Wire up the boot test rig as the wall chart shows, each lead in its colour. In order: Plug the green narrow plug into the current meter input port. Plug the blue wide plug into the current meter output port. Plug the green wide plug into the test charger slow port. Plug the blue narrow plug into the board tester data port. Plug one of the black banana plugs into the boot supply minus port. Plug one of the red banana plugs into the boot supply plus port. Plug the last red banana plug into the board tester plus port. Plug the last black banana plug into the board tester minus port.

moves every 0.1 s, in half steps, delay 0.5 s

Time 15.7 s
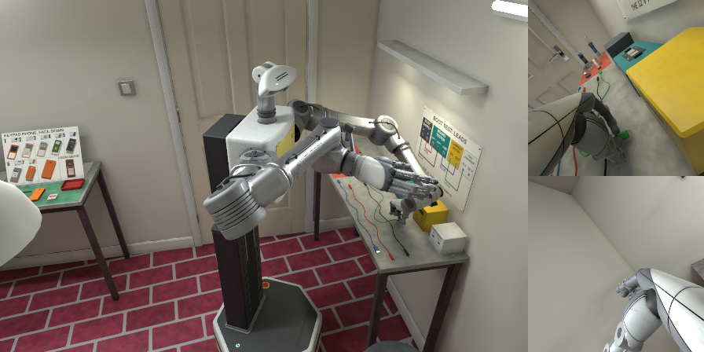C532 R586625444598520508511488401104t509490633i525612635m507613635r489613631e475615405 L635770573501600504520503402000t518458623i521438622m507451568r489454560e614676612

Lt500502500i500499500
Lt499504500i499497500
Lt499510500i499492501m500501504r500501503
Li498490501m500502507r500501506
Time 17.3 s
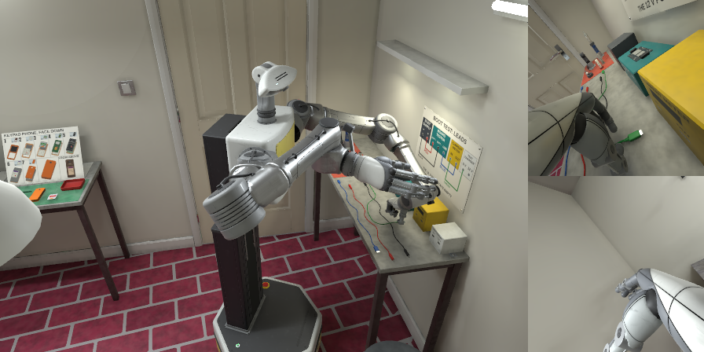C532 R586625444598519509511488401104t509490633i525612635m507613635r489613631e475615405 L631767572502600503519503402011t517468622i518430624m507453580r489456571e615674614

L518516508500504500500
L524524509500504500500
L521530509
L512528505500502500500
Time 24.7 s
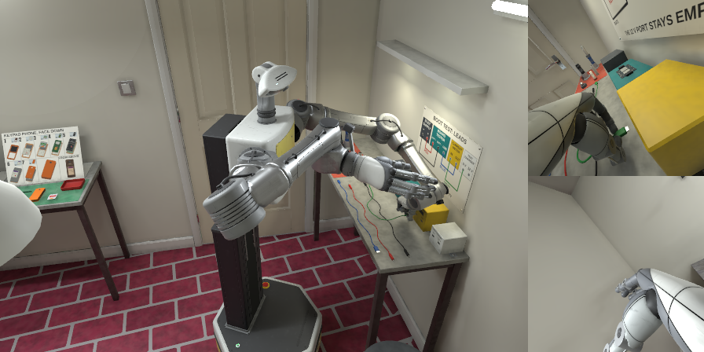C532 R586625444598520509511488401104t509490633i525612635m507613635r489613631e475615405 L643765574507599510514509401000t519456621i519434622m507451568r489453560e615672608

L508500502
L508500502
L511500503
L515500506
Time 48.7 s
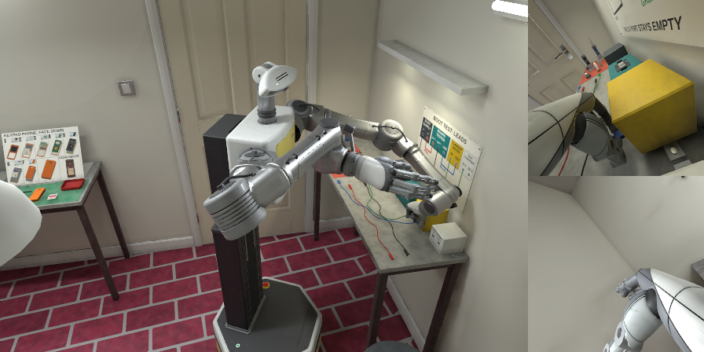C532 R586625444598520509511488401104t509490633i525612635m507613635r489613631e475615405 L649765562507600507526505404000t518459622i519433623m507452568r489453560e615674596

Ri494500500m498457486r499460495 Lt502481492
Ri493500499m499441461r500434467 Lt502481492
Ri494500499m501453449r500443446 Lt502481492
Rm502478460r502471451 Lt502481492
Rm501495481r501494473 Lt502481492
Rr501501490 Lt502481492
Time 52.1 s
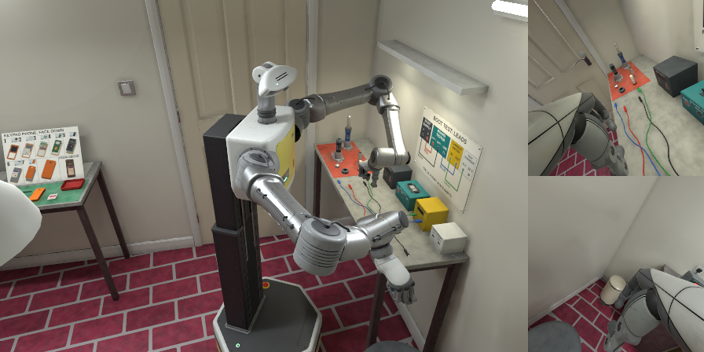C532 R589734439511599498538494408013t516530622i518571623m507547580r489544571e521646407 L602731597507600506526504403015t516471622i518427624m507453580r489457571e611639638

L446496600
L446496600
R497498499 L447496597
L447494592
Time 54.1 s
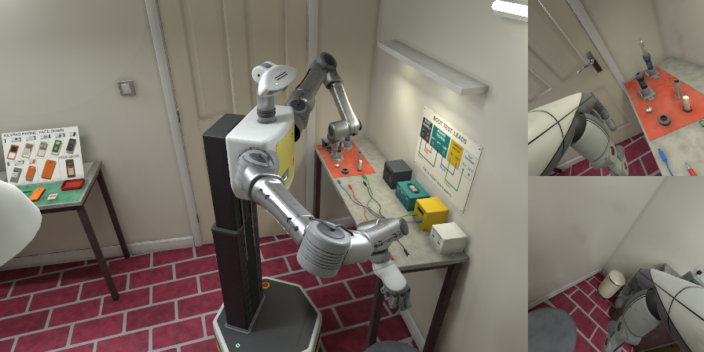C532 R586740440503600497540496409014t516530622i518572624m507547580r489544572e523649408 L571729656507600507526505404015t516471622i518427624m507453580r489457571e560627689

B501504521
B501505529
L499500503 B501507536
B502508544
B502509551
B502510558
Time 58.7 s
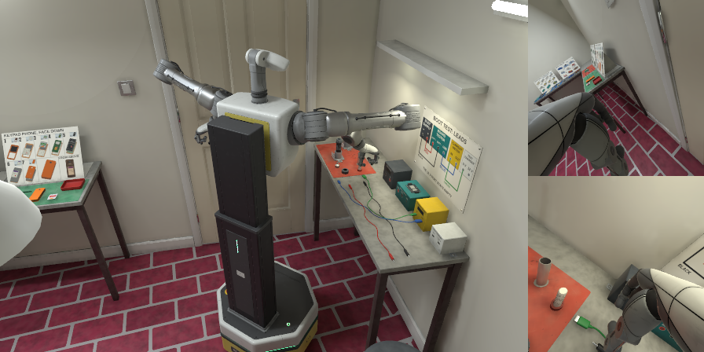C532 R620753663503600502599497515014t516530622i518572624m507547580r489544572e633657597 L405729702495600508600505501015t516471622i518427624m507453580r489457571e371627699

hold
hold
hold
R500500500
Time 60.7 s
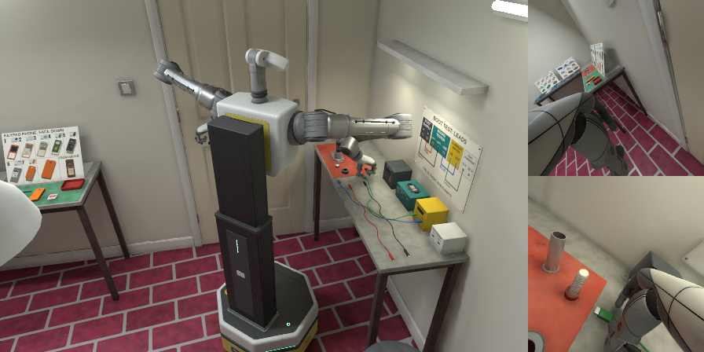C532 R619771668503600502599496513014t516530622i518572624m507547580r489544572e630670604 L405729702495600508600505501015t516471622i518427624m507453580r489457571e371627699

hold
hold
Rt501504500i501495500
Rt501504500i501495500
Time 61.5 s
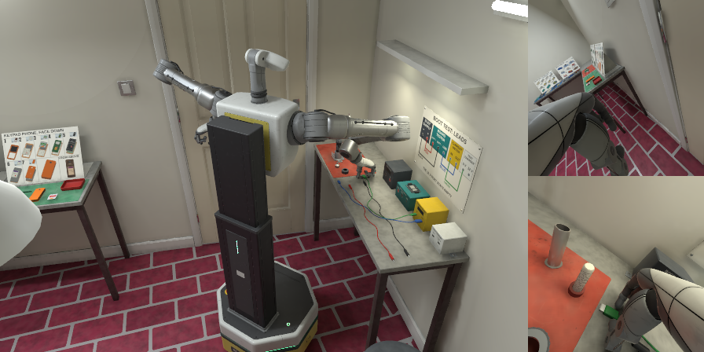C532 R619774668504600503599496513011t517532622i518571624m507547580r489544572e629672604 L405729702495600508600505501015t516471622i518427624m507453580r489457571e371627700

Rt500504500
Rt500501500i500498500
Rt500503499i501495498m500500497r500500497
Rt500503499
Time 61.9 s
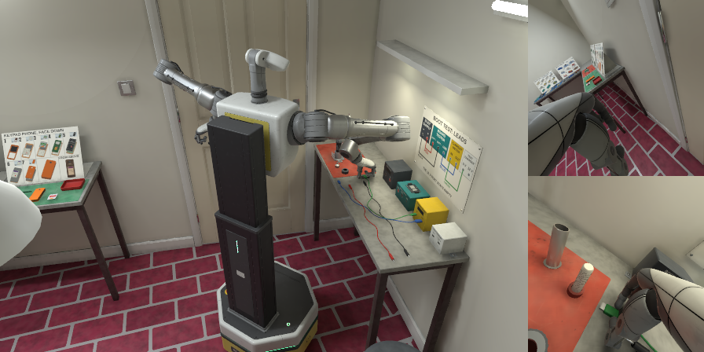C532 R620774668504600503599495513006t517536622i518569624m507547580r489544572e629672604 L405729702495600508600505501015t516471622i518427624m507453580r489457571e371627699

Rt500503499m500500496r500500497
Rt500503499m500500497r500500497
hold
Rt500503500m500500497r500500497
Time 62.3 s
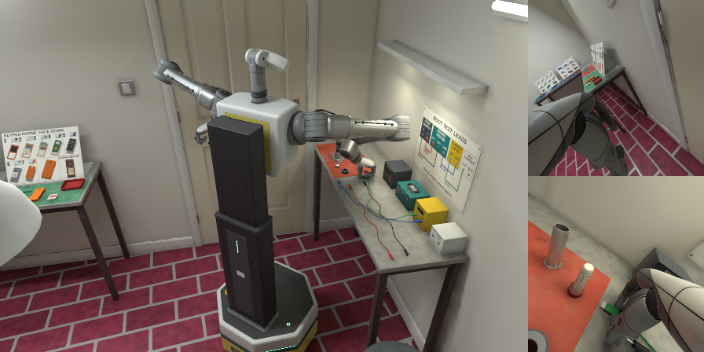C532 R620774669504600503599495513003t518539622i518569624m507547580r489544572e629672605 L405729702495600508600505501015t516471622i518427624m507453580r489457571e371627699

hold
Rt500504499i501493499m500500497r500501497
Rt500508498i502490497m500500497
Rt500510497i502487496m500500497r500501497
R498504497t500510497m500501497
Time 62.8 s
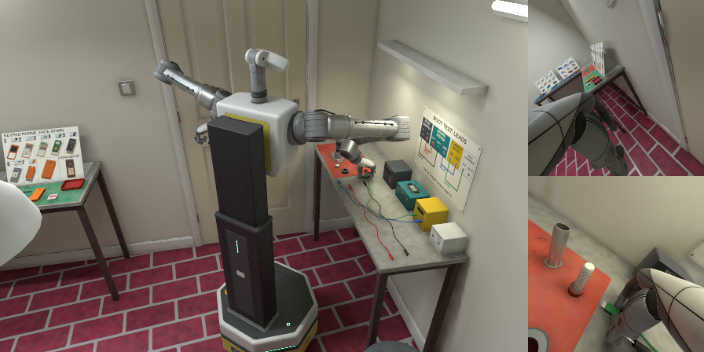C532 R620774668504600503599496513002t518539621i518568622m507547575r489544567e629672605 L405729702495600508600505501015t516471622i518427624m507453580r489457571e371627699

R498500497t500510497r500501498
R498498497t500510496m500501498r500501498
R498496497t500511496
R498486497t500511496r500501499
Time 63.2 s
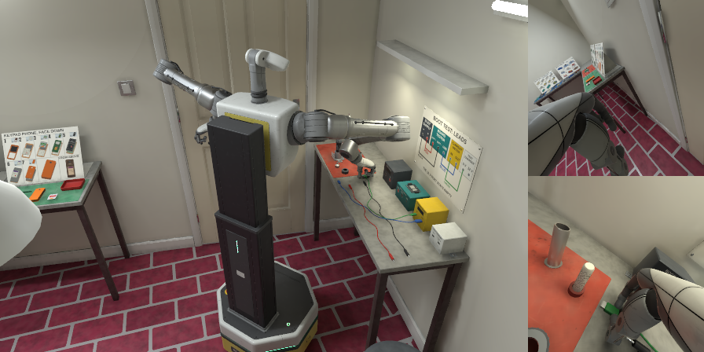C532 R620774668504600503599496513001t518540621i519567623m507547571r489545563e629672605 L405729702495600508600505501015t516471622i518427624m507453580r489457571e371627699

R502476495t500511496
R502468478500506500500t500511495
R500468459500514500500t500511495
R502468430500526500500t500511495
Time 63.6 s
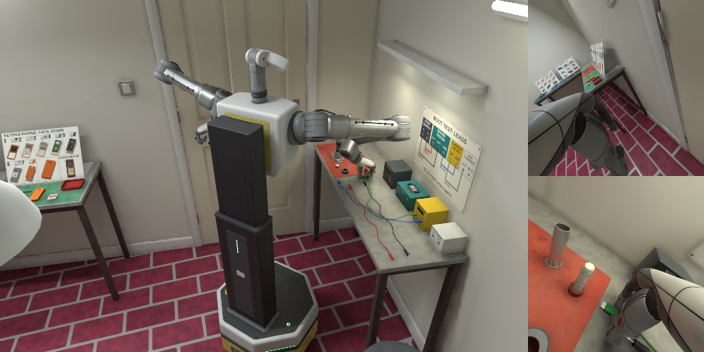C532 R619774668504600503599496513002t518539622i518566623m507548568r489546561e629672604 L405729702495600508600505501015t516471622i518427624m507453580r489457571e371627699

R501470408500534500500t500511496
R502470393500536500500t500511496
R501472389500538500500t500511496
R502472391500540500500t500512495
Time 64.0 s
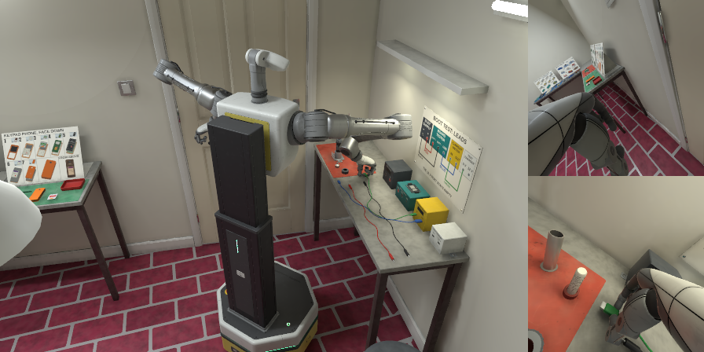C532 R619769666504600502599496511002t518539622i518566623m507548568r489547560e630669603 L405729702495600508600505501015t516471622i518427624m507453580r489457571e370627699

R501474392498540501500t500512495
R502474391498538501500t500512495
R504478390498538501500t500511496
R506482389498540501500t500511496
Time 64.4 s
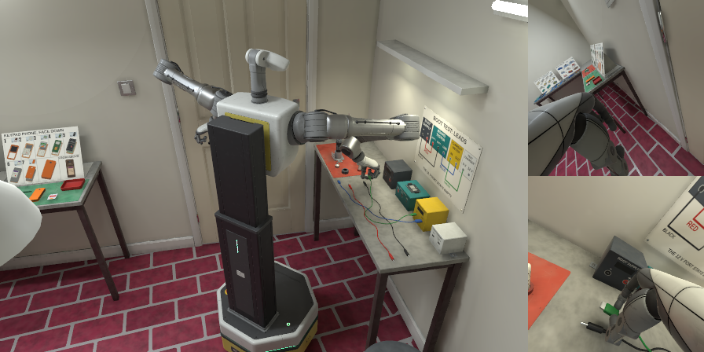C532 R620762647504600503599496487002t518539622i518566623m507548568r489547560e633666593 L405729702495600508600505501015t516471622i518427624m507453580r489457571e370627699

R506484389498540501500t500511496
R508488388498540501500t500512495
R508492388498540501500t500512495
R509498389500540500500t500512495
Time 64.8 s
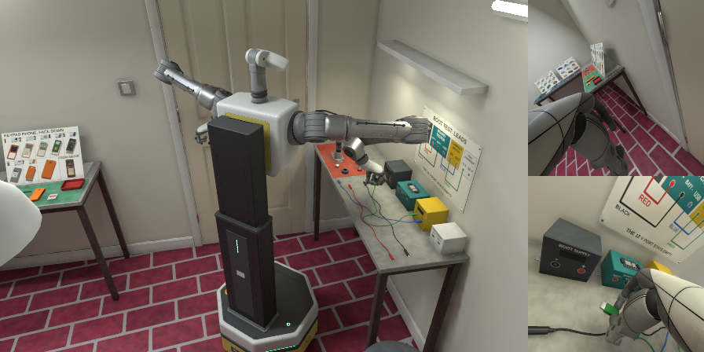C532 R620757625505600502592496461002t518539622i518566623m507548568r489547560e635662578 L405729702495600508600505501015t516471622i518427624m507453580r489457571e371627699

R510500388500540500500t500511495
R513504389498540501500t500511496
R514508391498538501500t500511496
R516512390500538500500t500512496
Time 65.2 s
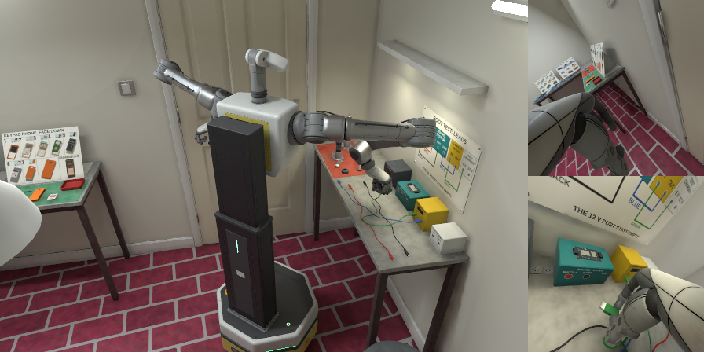C532 R621754602505600500577497436002t518539622i518566623m507548568r489547560e635657561 L405729702495600508600505501015t516471622i518427624m507453580r489457571e371627699

R516514390500538500500t500512495
R517514392500538500500t500512495
R516516394500538500500t500512495
R515516397500538500500t500512495
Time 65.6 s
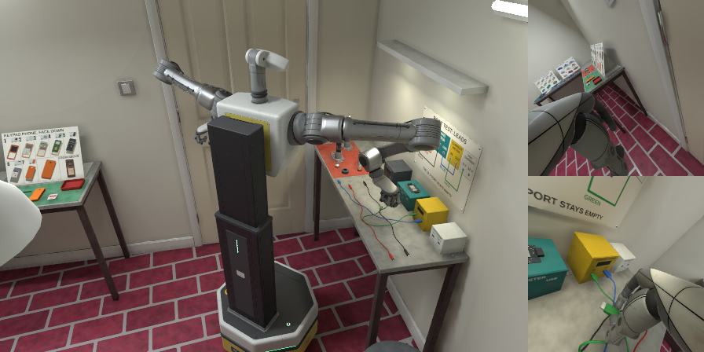C532 R624754579505600499556497417002t518539622i518566623m507548568r489547560e631650545 L405729702495600508600505501015t516471622i518427624m507453580r489457571e371627699

R514514403500534500500t500512495
R513510421500526500500t500512495
R508506445501520502500t500512496
R504502470t500512496
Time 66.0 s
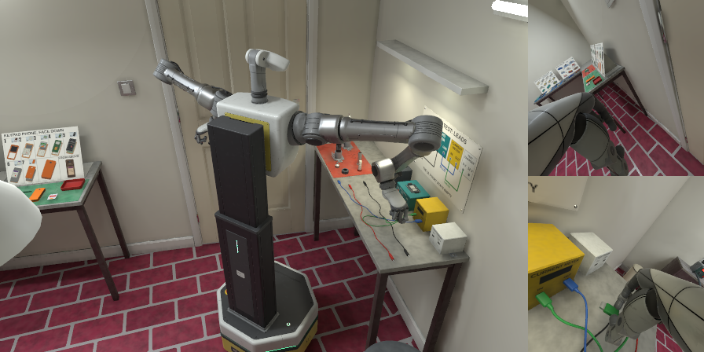C532 R627758556504600498531497405002t518539622i518566623m507548568r489547560e626643533 L405729702495600508600505501015t516471622i518427624m507453580r489457571e371627699

Rt500512495
Rt500512495
R497498499t500512495
Rt500512495
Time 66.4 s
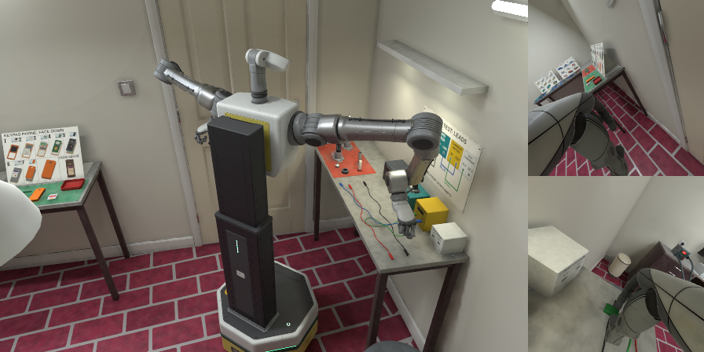C532 R630761538504600497509497400002t518539622i518566623m507548568r489547560e622638526 L405728702495600508600505501015t516471622i518427624m507453580r489457571e371627700

Rt500512495
R507500501t500512495
R523504503499498498500t500512495
R540508505501496497500t500512495
R551512508t500512495
R551512508502496499500t500512495
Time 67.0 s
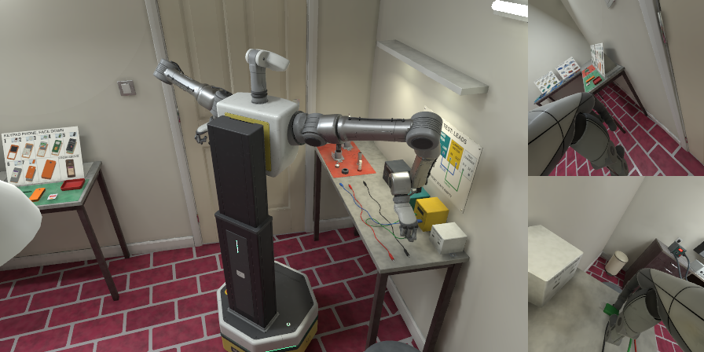C532 R631761535503600498506497400002t518539622i518566623m507548568r489547560e621637525 L405729702495600508600505501015t516471622i518427624m507453580r489457571e371627700

R545508507501494497500t500512495
R531504503t500512495e508504514
R514502501t500512495e506500510
Rt500512495
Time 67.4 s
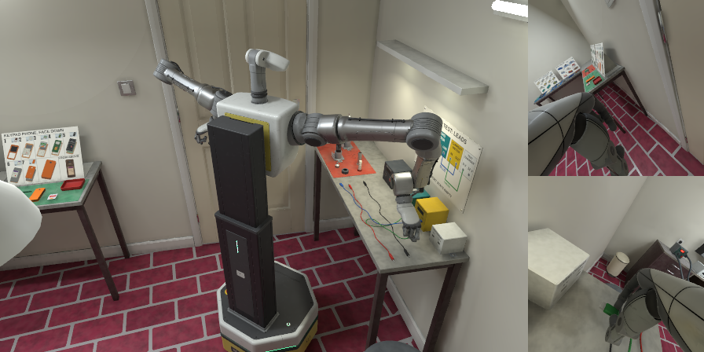C532 R635762536504600497507497400002t518539622i518566623m507548568r489547560e622638526 L405729702495600508600505501015t516471622i518427624m507453580r489457571e371627700

Rt500512495
Rt500512495
R502498499t500517493i503484492
R505496502t501519492i504482491
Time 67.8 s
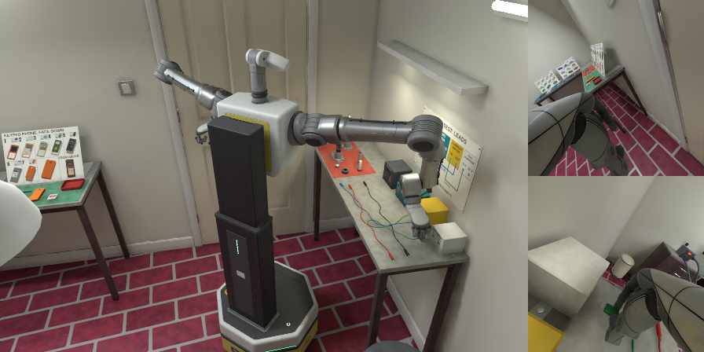C532 R645764537505600498510498401002t518539622i518566623m507548568r489547560e624640528 L405728702495600508600505501015t516471622i518427624m507453580r489457571e371627700

R511496503t501521491i504481490
R515498503t501521491
R514498501t501520491
R512498500t501520491
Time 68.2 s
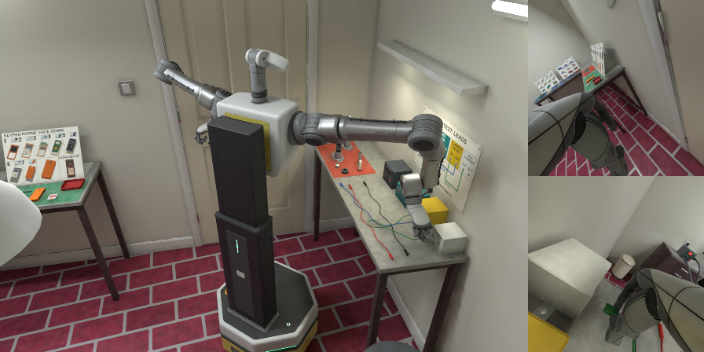C532 R645765538505600498510498401002t518539622i518566623m507548568r489547560e624640529 L405729702495600508600505501015t516471622i518427624m507453580r489457571e371627700

R509498500t502520490
R509498500t502520490
R510498501t503520490
R513498502
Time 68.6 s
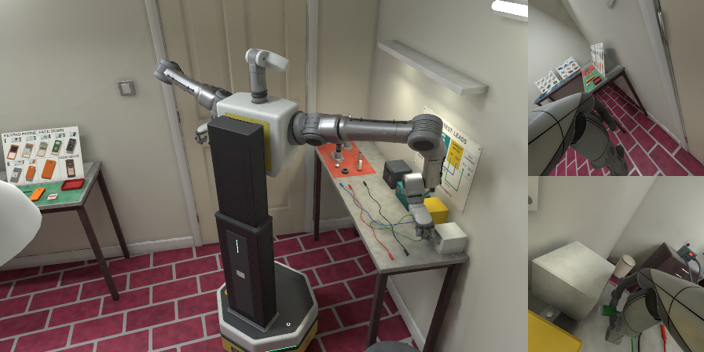C532 R648764538505600498510498401000t518540622i528565623m507548568r489547560e624640529 L405729702495600508600505501015t516471622i518427624m507453580r489457571e371627700

R515500503
R516500505
R519500505t502520491i494484491
R522500506t502520491
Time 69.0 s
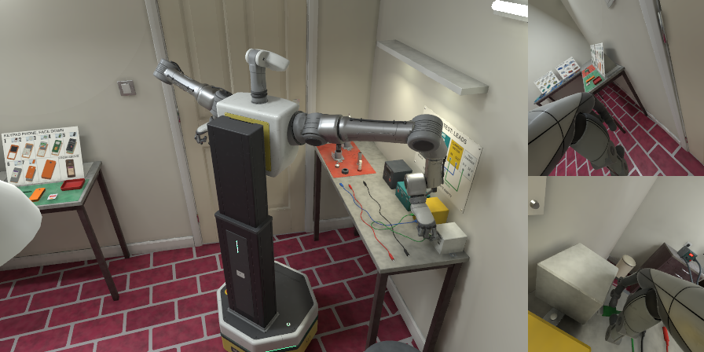C532 R650764538505600498510498401000t518540622i529564623m507548568r489547560e624641529 L405729702495600508600505501015t516471622i518427624m507453580r489457571e371627700

R519500505t502520491
R514498504t503522489i495486494
Rt503523489
R510498501t503523488
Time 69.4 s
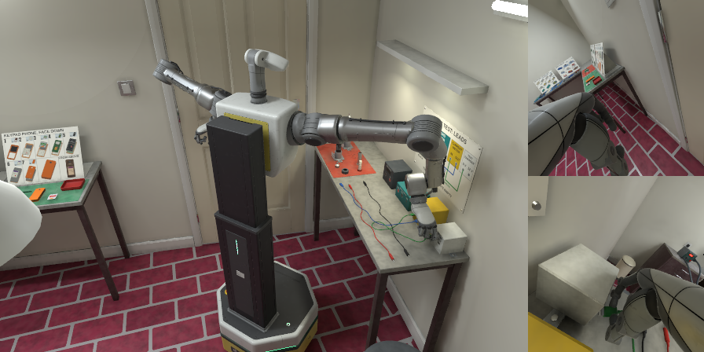C532 R650764538505600498510497401000t518540622i528564622m507548568r489547560e624641530 L405729702495600508600505501015t516471622i518427624m507453580r489457571e371627700

R508500498t503524487i499485492
R507500496t502524487
R507498496t502524487
Rt502525487
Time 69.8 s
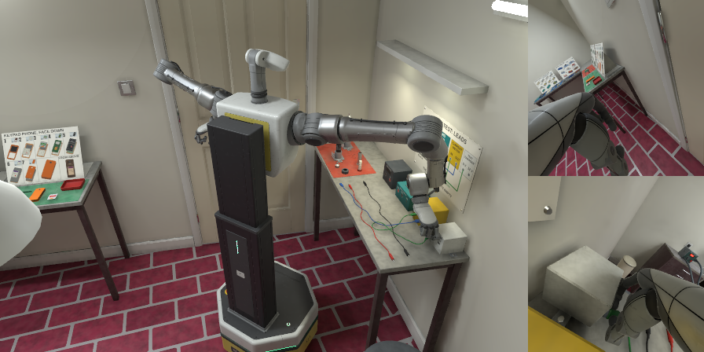C532 R653765539505600498510498401000t517538624i524562622m507548568r489547560e625642530 L405729702495600508600505501015t516471622i518427624m507453580r489457571e371627700

R507498501t502525487
Rt501525487
Rt501525487
Rt500525486
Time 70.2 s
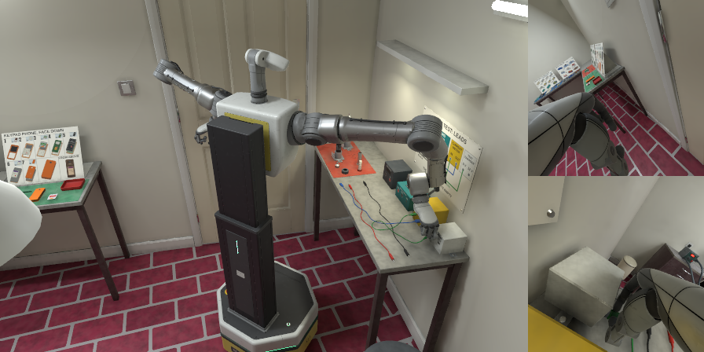C532 R653764539505600498510498401002t517537624i519562622m507548568r489547560e625642530 L405729702495600508600505501015t516471622i518427624m507453580r489457571e371627700

Rt500525486
R501500497t500525486
R494500497t499525486
R484500495t499525486
R474502494501502502500t498524487
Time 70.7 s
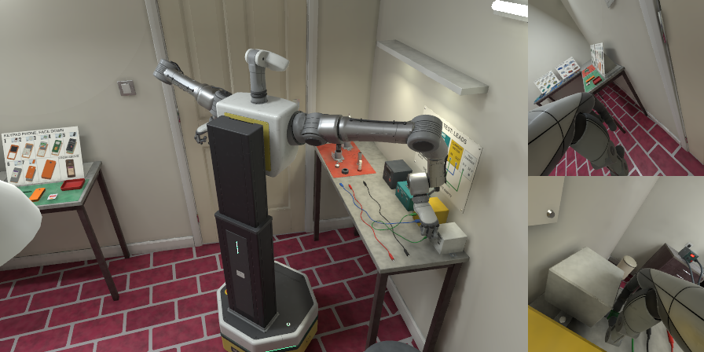C532 R653764539505600498510498401002t517537624i519562622m507548568r489547560e625642530 L405729702495600508600505501015t516471622i518427624m507453580r489457571e371627700

R466508492499504503500t498524487
R462516489499506503500t497525487
R465524490498506505500t497525487
R474526491t496525487
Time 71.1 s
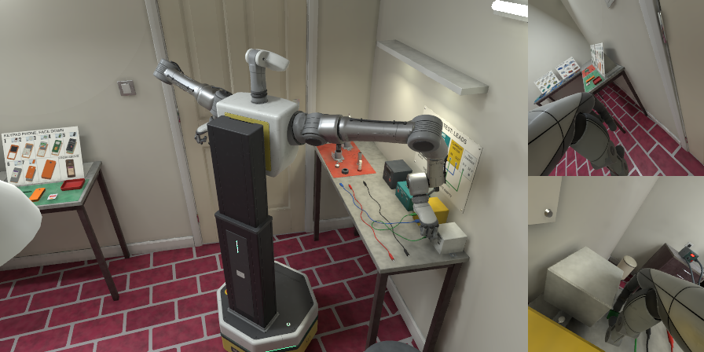C532 R652764539506600498510498401001t517538624i519562622m507548568r489547560e625642530 L405729702495600508600505501015t516471622i518427624m507453580r489457571e371627700

R485524494499502503500t496525486
R495520498t496525486i503484492
R497514499t497513494i502492497
Rt500501500i501500500
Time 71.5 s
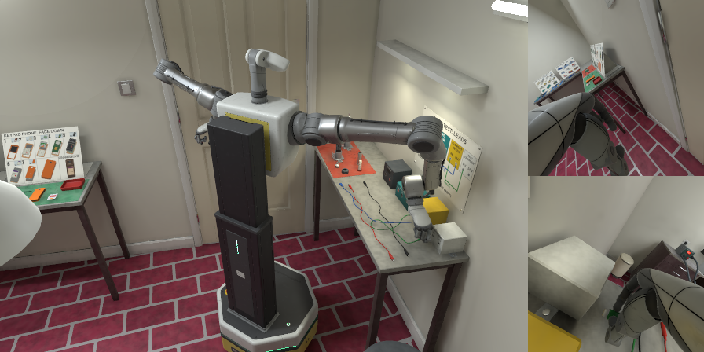C532 R646767538504600498507498400001t517538624i519562622m507548568r489547560e625642530 L405729702495600508600505501015t516471622i518427624m507453580r489457571e371627700

Rt500499500i500501500
hold
Rt499498500i499501500
hold
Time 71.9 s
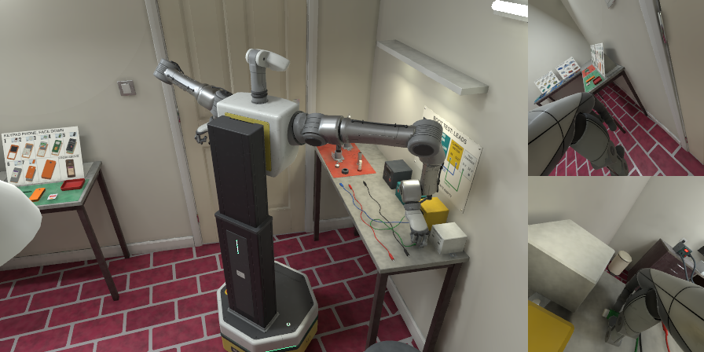C532 R643772537502600497506497400001t517537624i519562621m507548568r489547560e626646531 L405728702495600508600505501015t516471622i518427624m507453580r489457571e371627700

Rt499495501i499505501m500500501
Rt498490499i498511501m500499506r500498505
Ri498513502r500497507
Rt500496498i499507501m500500506r500498508
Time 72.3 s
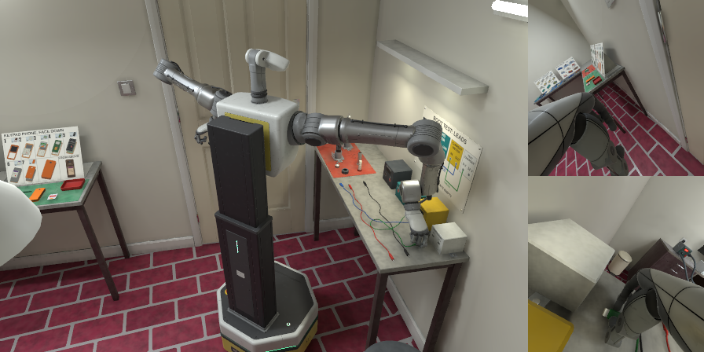C532 R643772537502600497506497400003t517536623i519563621m507548568r489547560e626647531 L405729702495600508600505501015t516471622i518427624m507453580r489457571e371627700

Rt500501500i500500501m500500506r500499506
Rt500503500i500497500m500500506r500500504
Ri500497500
hold
